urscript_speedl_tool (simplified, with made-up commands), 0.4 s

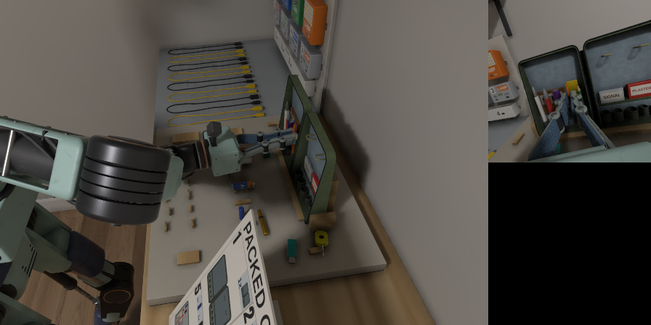R 80 508 629, 96 0 27, 27 -1 -96, 7. Base. Camera 618, -2 68 73, 100 4 0

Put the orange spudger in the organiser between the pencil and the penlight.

speedl(in_tool([-0.024, -0.001, 0.003, 0.00, -0.03, 0.01]), a=5)
rq_move(254)
set_base([0.000, 0.000, 0.000])
